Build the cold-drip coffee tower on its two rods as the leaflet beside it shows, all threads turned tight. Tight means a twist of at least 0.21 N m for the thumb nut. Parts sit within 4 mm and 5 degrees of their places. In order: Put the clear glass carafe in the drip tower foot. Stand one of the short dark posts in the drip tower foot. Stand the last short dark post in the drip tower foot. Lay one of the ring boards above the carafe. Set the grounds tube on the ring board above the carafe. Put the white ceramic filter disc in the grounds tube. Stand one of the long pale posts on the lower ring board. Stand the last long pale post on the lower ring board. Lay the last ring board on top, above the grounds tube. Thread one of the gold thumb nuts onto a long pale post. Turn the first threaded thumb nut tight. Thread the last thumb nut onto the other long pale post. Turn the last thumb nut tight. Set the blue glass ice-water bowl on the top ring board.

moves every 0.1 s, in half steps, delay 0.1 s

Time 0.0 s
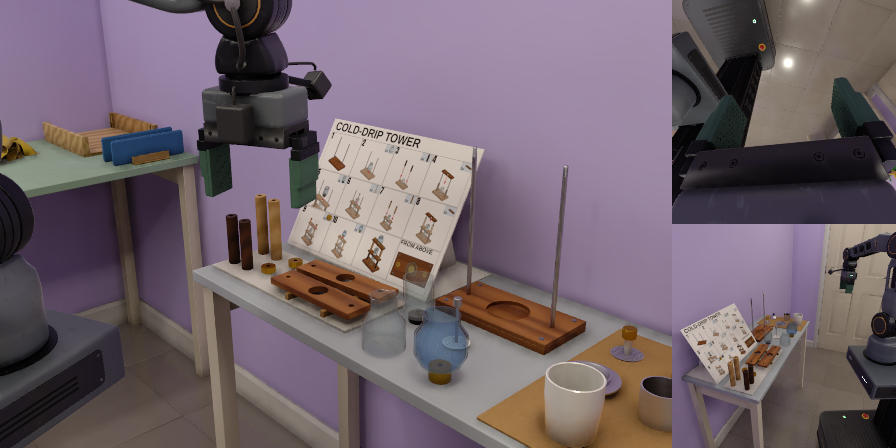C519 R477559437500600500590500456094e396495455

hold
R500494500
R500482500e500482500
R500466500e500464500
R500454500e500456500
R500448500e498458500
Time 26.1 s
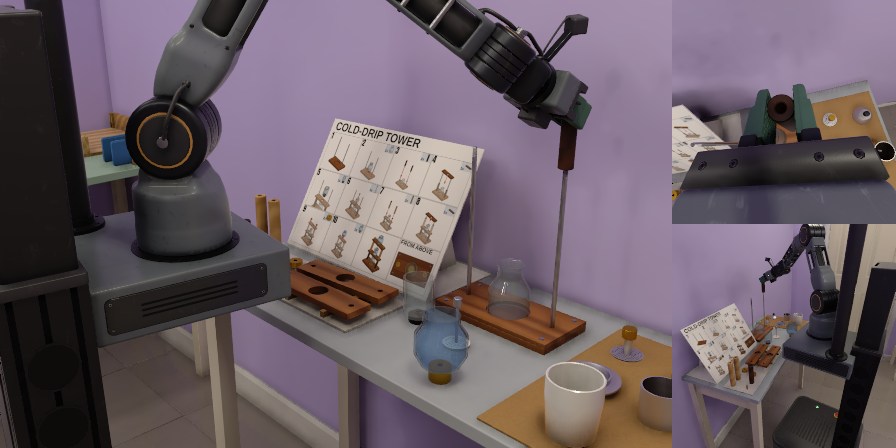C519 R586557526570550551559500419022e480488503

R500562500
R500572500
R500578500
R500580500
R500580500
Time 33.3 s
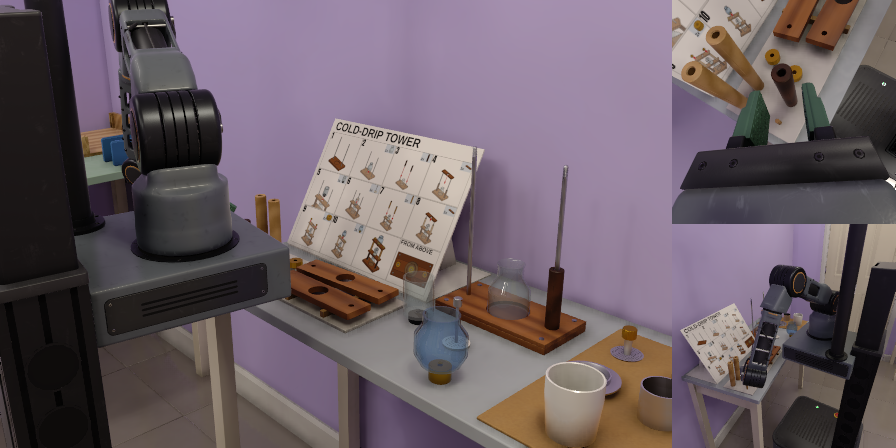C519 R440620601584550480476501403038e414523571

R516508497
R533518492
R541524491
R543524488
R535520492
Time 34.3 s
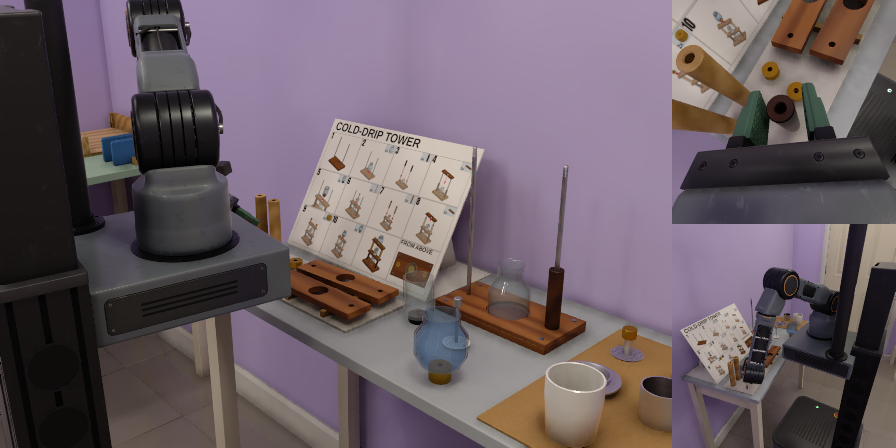C519 R452627598584550480476501403038e420525575

hold
hold
hold
hold
hold
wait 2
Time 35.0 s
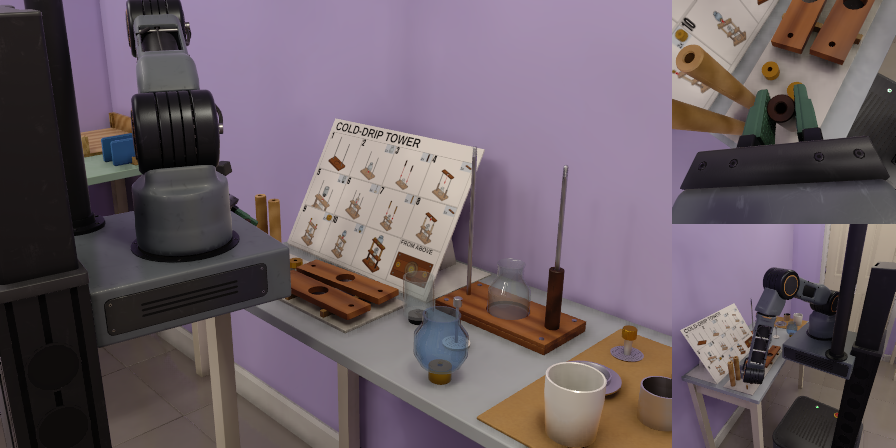C519 R452627598584550480476501403023e420525575

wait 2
R500478500
R502452500
R506436499
R511430496498500502500
R521440490496502511500
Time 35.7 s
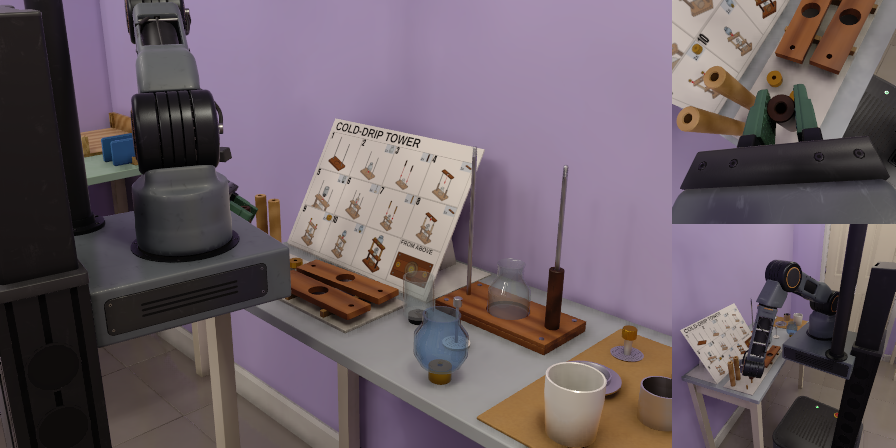C519 R453616598584550480477501403023e422515569

R528456485493508519500
R533468482492510524500
R535474482492510526500
R537476481495510527500
R537478481495510529500
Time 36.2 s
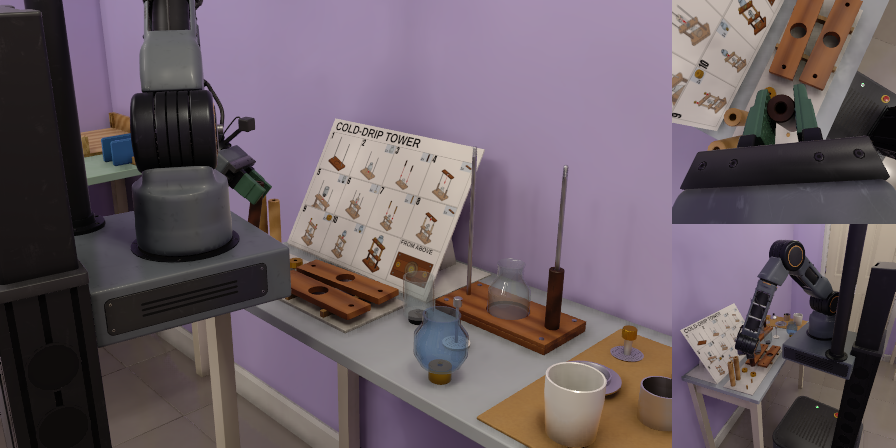C519 R461606593570565471471489405023e434501561

R537478481497508531500
R538478483501506530500
R540478483503506530500
R538478483505504530500
R538476485509502529500
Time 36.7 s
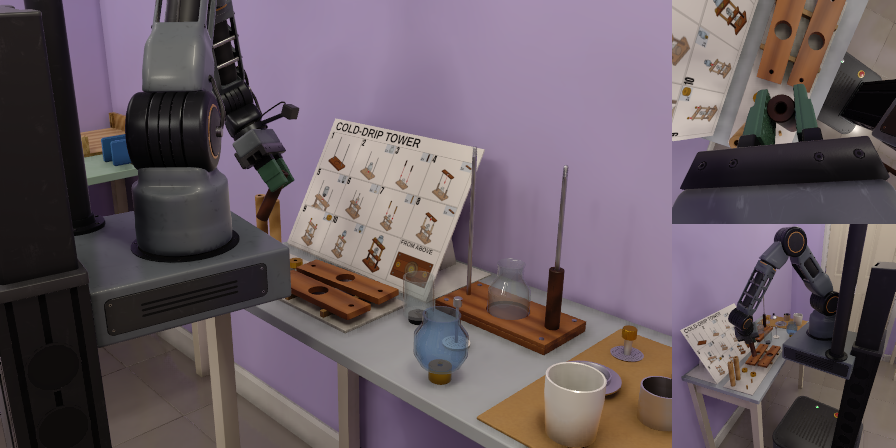C519 R472600588546582467469480407023e445492550

R538476485513500528500
R538476485515498526500
R538476485518496523500
R538476487520496521500
R540476487521494517500
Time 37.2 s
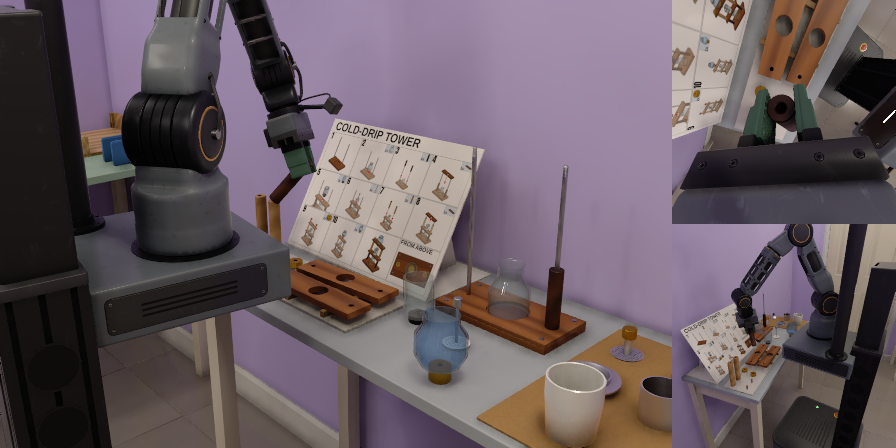C519 R484592584522596483476488404023e452485536

R540476487522492512500
R541474489524492510500
R543474488525490506500
R543474488524490500500
R542474487524490496500
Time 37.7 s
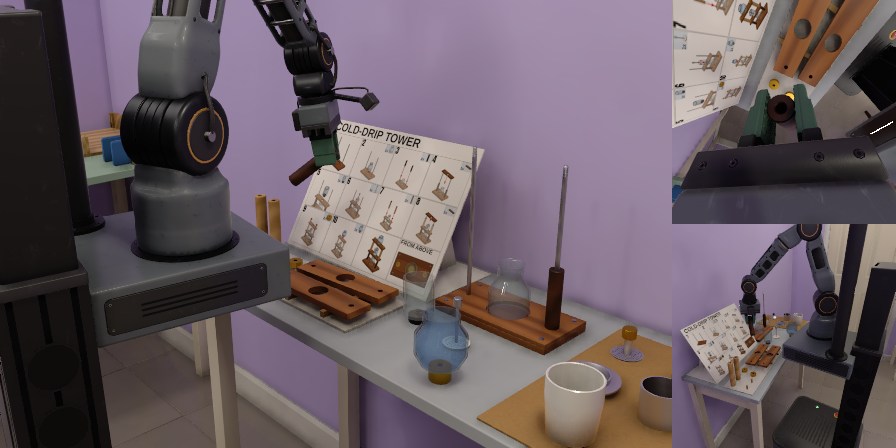C519 R494586581515599505484507402023e452481524

R545472488523488494500
R545472488522488488500
R545472488520490484500
R544472486517490483500
R546472486515490481500
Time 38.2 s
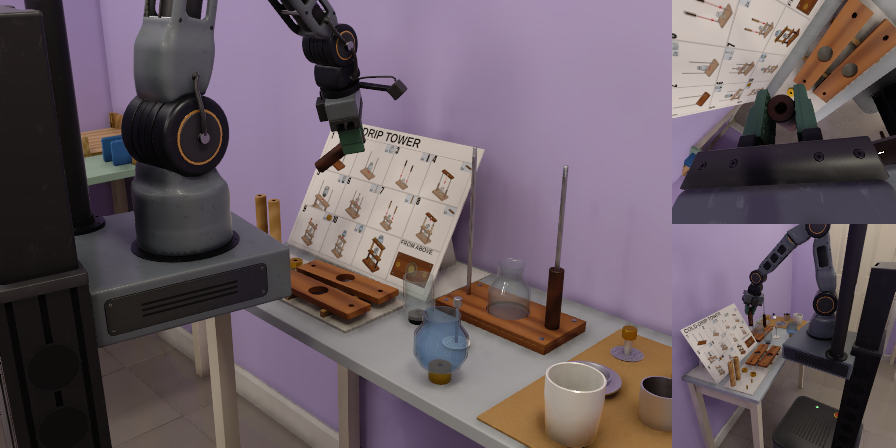C519 R506578577523593527496529404023e450479515

R546472486512490478500
R546472486512490476500
R546472484510490474500
R546472484505492473500
R548472484501494471500
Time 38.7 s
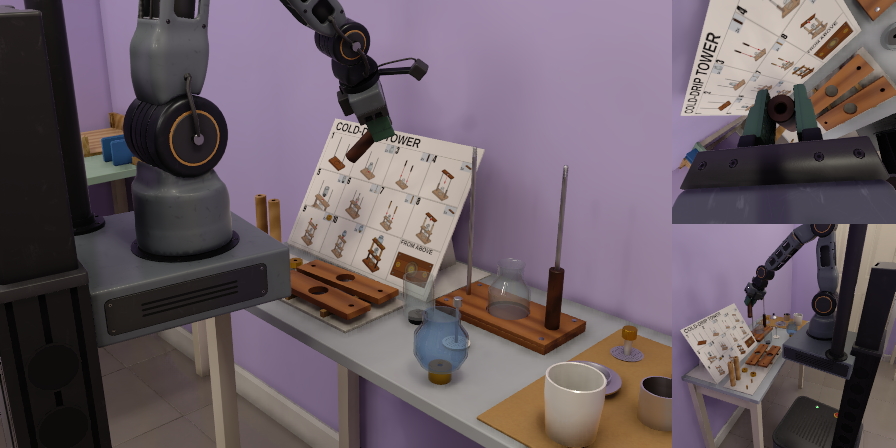C519 R519571573539583540513538409023e447478511

R548472484499496472500
R548472482499496472500
R548472482497496472500
R546472482495496472500
R548472482493498473500
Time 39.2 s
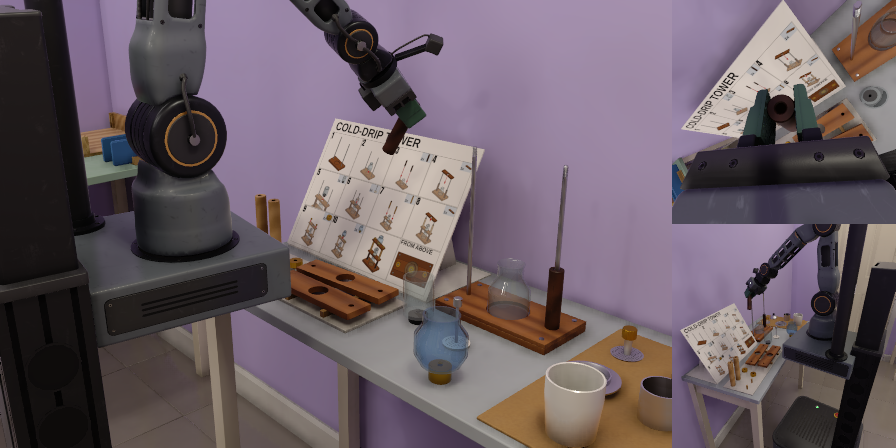C519 R532563569558570541526532409023e447478510

R548472482492500475500
R547472480490502475500
R545472480488504476500
R545472480486506478500
R545474480486504480500
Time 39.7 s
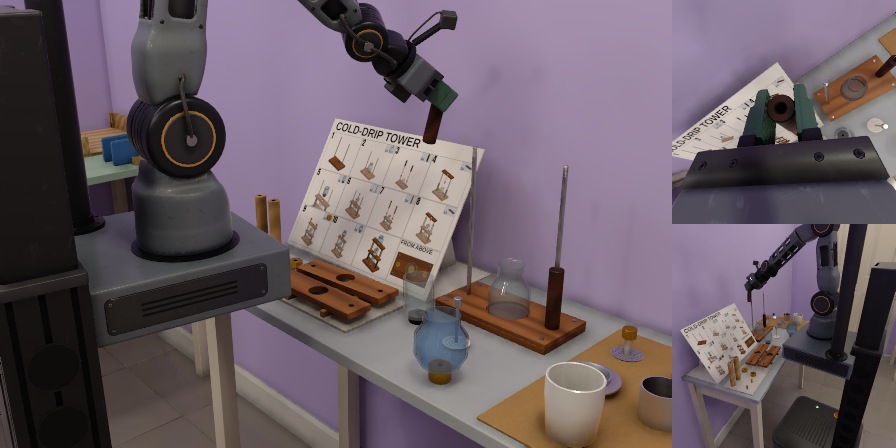C519 R545555563574558535531517407023e449478510

R545476480487504482500
R546482482487506484500
R542496483488506488500
R527514489
R510524496498500498500
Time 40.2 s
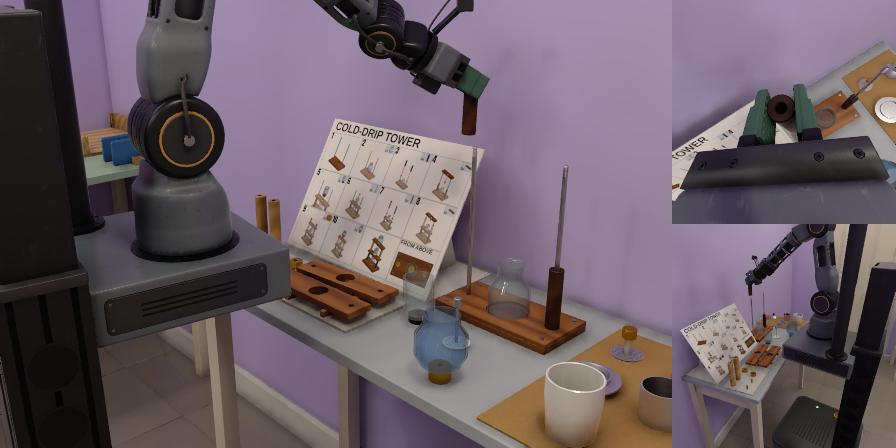C519 R557551558583550525528501404023e455479513

R502518498
hold
hold
hold
R498504500500500502500
R498508500
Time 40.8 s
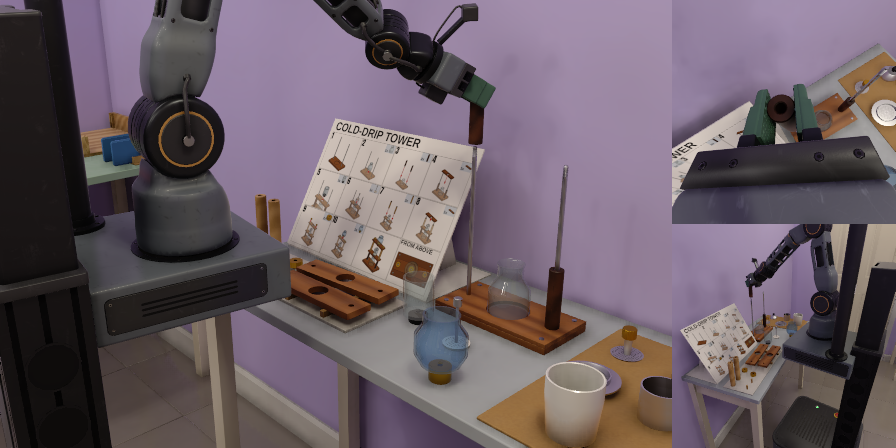C519 R558554558583550525528501404023e456480514

R500512500
R500512500
hold
R500502500500500502500
hold
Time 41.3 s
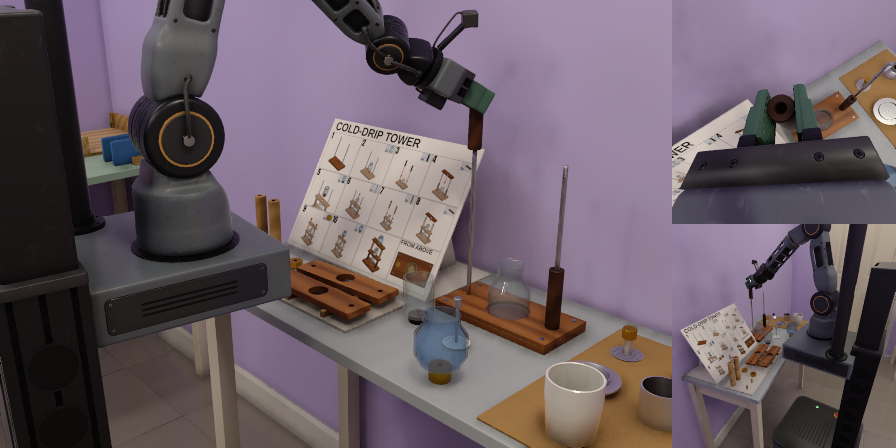C519 R558556558583550525528501404023e457480514

hold
R498520500
R498542500
R500562500
R498582498
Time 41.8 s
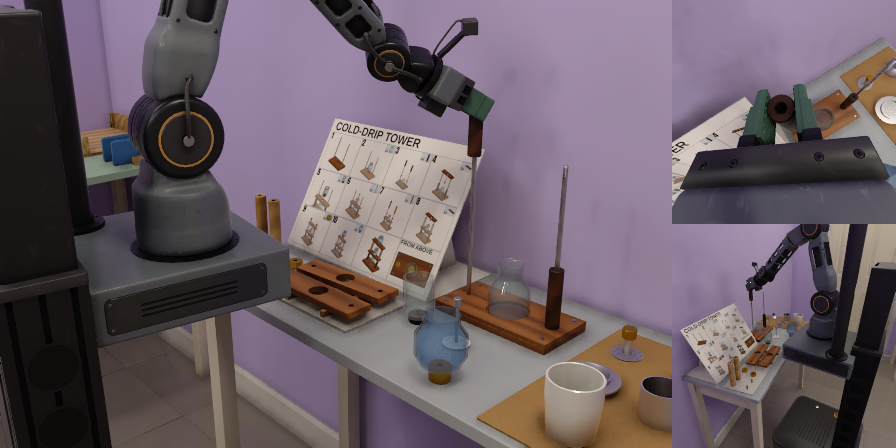C519 R558560558583549525528501404023e461481516

R500602502
R500584500498500502500
R498578498
R500580500
R500580500
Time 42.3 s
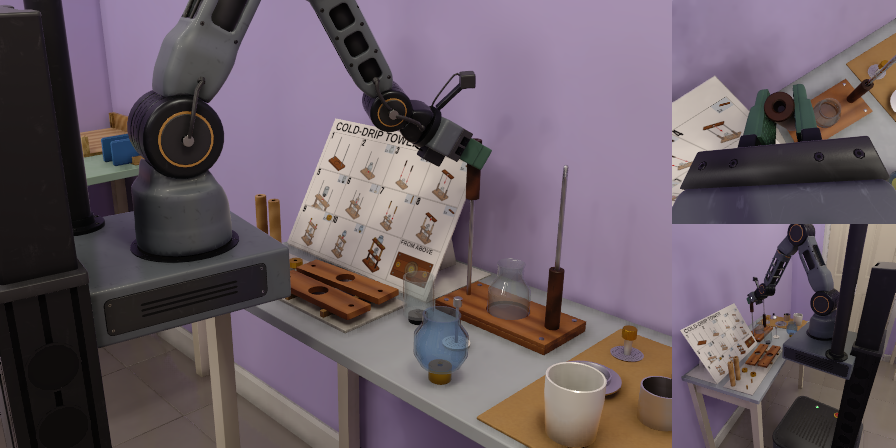C519 R558585558582551525528500404022e478490525

R500578500
R500582500
R500580500
R498578500
R498576498
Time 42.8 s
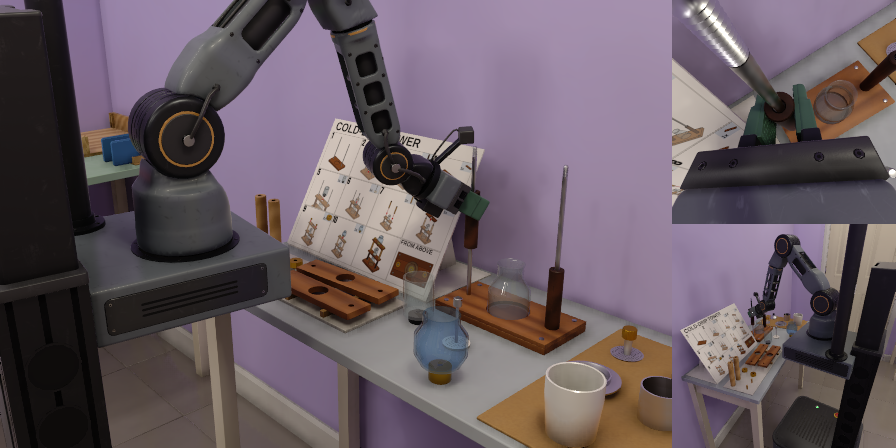C519 R558607558582551524528501404022e492504533

R500570500
R500560500
R500542500
R498526498
R498512498
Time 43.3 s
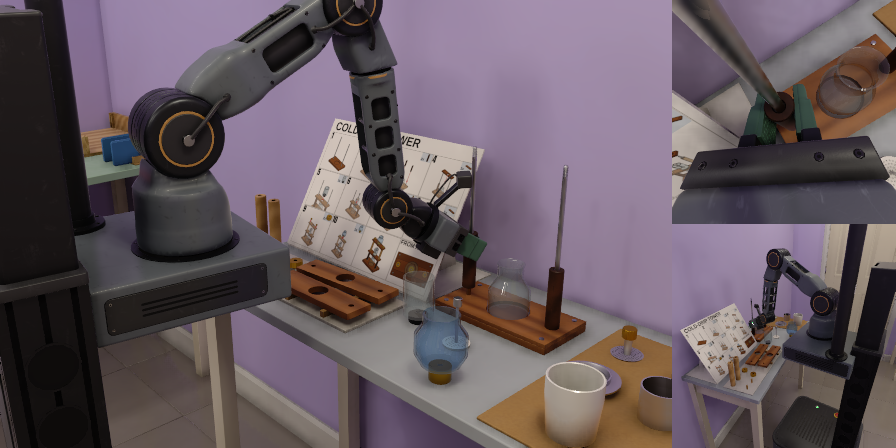C519 R558624558582551525528501404022e500516537

R500504500
hold
hold
R500500500500500500513
hold
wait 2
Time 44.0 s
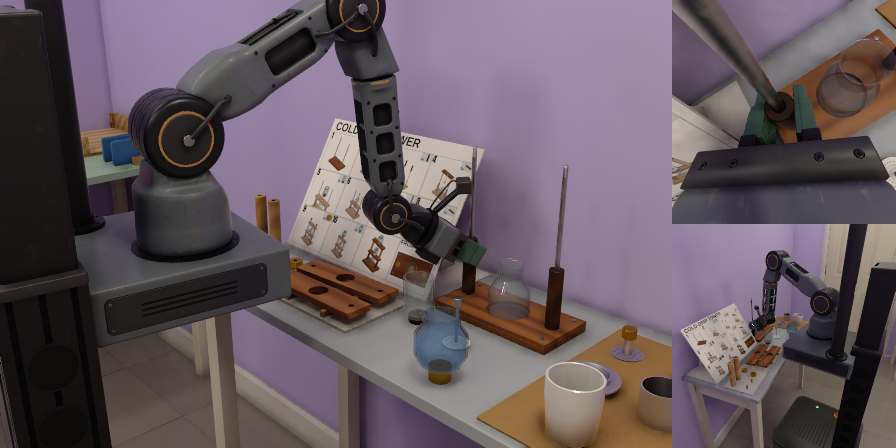C519 R558625558582551525528501404022e500517537

hold
hold
R498496498
R485482495
R470466491
